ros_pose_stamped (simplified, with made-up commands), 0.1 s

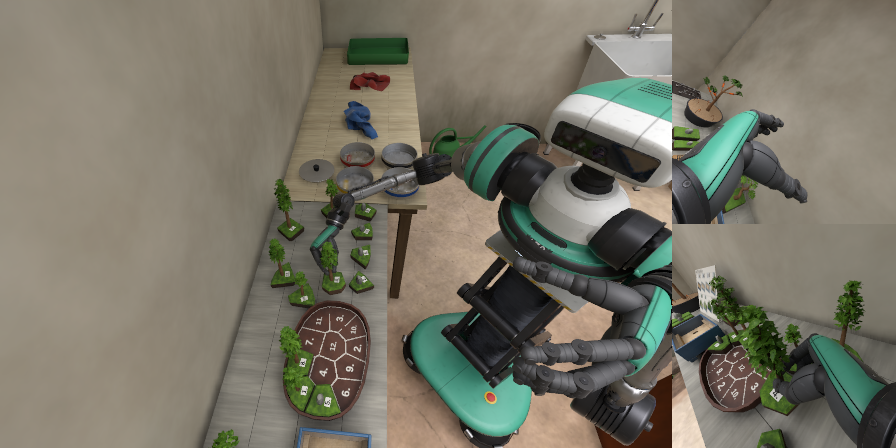R 481 -366 120, 21 74 -64, 96 -28 -1, 1, tips 16 35 124, 17 56 126, 7 45 63, -10 43 56, -22 41 51. L 524 130 681, 61 -79 -2, -79 -60 -13, 96, tips 15 12 123, 21 -106 124, 4 -106 125, -13 -107 122, -28 -104 102. Base. Camera 763 171 1001, -34 -58 -74, -83 56 -5
right_pose: {position: {x: 0.4814, y: -0.3656, z: 0.1203}, orientation: {x: -0.725, y: -0.544, z: -0.336, w: 0.256}}
right_gripper: {position: 0.0006}
right_thumb: {thumb_x: 0.0160, thumb_y: 0.0348, thumb_z: 0.1242}
right_index: {index_x: 0.0166, index_y: 0.0562, index_z: 0.1256}
right_middle: {middle_x: 0.0067, middle_y: 0.0445, middle_z: 0.0629}
right_ring: {ring_x: -0.0103, ring_y: 0.0427, ring_z: 0.0558}
right_little: {little_x: -0.0219, little_y: 0.0415, little_z: 0.0508}
left_pose: {position: {x: 0.5242, y: 0.1303, z: 0.6811}, orientation: {x: 0.619, y: -0.358, z: 0.646, w: 0.266}}
left_gripper: {position: 0.0960}
left_thumb: {thumb_x: 0.0151, thumb_y: 0.0120, thumb_z: 0.1231}
left_index: {index_x: 0.0211, index_y: -0.1056, index_z: 0.1242}
left_middle: {middle_x: 0.0040, middle_y: -0.1062, middle_z: 0.1253}
left_ring: {ring_x: -0.0126, ring_y: -0.1069, ring_z: 0.1215}
left_little: {little_x: -0.0281, little_y: -0.1044, little_z: 0.1022}
base: {forward: 0.0000, left: 0.0000, turn_left: 0.000}

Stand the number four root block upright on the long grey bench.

right_pose: {position: {x: 0.4788, y: -0.3716, z: 0.1198}, orientation: {x: -0.729, y: -0.543, z: -0.332, w: 0.252}}
right_gripper: {position: 0.0001}
right_thumb: {thumb_x: 0.0180, thumb_y: 0.0461, thumb_z: 0.1208}
right_index: {index_x: 0.0181, index_y: 0.0446, index_z: 0.1215}
right_ring: {ring_x: -0.0107, ring_y: 0.0422, ring_z: 0.0562}
right_little: {little_x: -0.0215, little_y: 0.0415, little_z: 0.0509}
left_pose: {position: {x: 0.5239, y: 0.1305, z: 0.6812}, orientation: {x: 0.619, y: -0.358, z: 0.646, w: 0.266}}
base: {forward: 0.0000, left: 0.0001, turn_left: 0.000}
